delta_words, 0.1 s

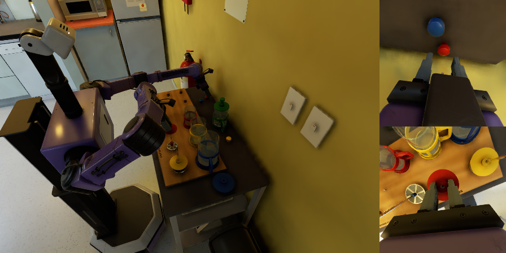R -124 658 675, 35 94 1, 3 0 -100, 25. L 97 778 1114, 39 91 12, -30 0 96, 44. Base. Camera 818, -2 70 71, 100 3 0

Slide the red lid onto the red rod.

R down 37 close 4 L right 0 B500500500
